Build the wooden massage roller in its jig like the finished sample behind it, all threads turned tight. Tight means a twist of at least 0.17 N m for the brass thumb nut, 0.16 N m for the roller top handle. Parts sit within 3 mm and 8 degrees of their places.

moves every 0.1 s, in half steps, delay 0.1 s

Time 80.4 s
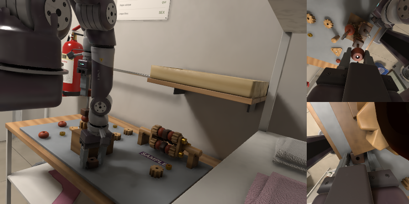C510 R458596420491599510576500565056e458471398 L443539450501600500460501408040e405427430

hold
hold
hold
L499510498
L499524498
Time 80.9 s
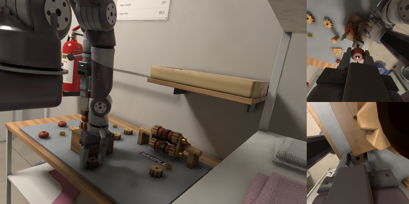C510 R458596420491599510576500565056e458471398 L443540450501600500460501408040e406428430

L499540498
L499548498
L499542498
L499526498
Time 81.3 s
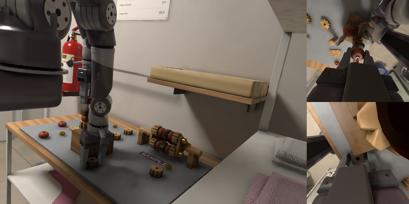C510 R458596420491599510576500565056e458471398 L443549450501600500460501408040e411433433

L496512498
hold
hold
hold
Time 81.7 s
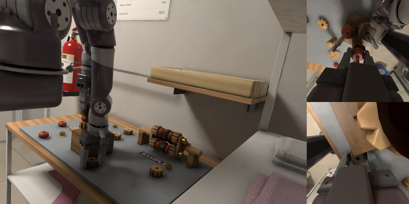C510 R458596420491599510576500565056e458471398 L443551450501600500460501408040e411434433

R499498498500500500478 L499498498500500500520
hold
hold
hold
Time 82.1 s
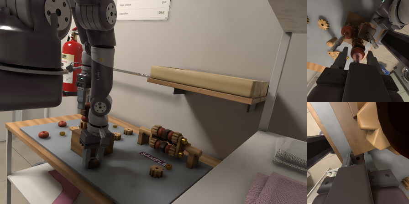C510 R458596420491599510576500565037e458471398 L443551450501600500460501408060e411434433

R499496498 L499496498
R500484500500500500496 L499486498e489496495
R500466500 L500470500e481488489
R499438498 L499446498
R502412499 L497428499
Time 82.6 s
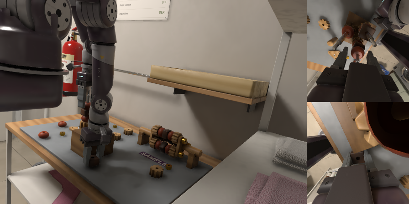C510 R458592420491599511576500565037e458464397 L443547450501600500460501408060e407431431

R508396497 L491432501501496502500
R516386499498504501500 L485446503501492502500
R525380505498518501500 L466478510500484500500
R529378512498534501500 L444510517498474501500
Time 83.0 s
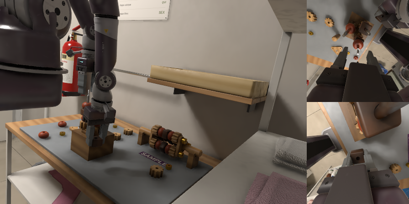C510 R461570421491599511577500563037e460442395 L441535451501600501464501407060e400424429

R528382525498550501500 L428538521498460501500
R526392536497558499500 L422554523500450500500
R516406549498562501500 L421562521501444502500
R506418561498564501500 L423562522501440502500
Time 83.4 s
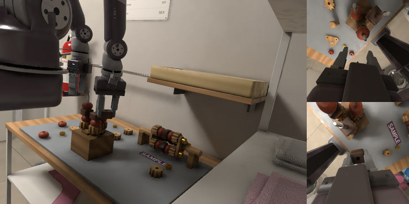C510 R467546427496599513595500532037e460421396 L426543456501600500493500400060e397428434

R495428573500566500500 L427564519501438502500
R484434582501568497500 L428568518503436501500
R472444585502572499500 L428572518503434501500
R467454581500572500500 L429572520500434500500
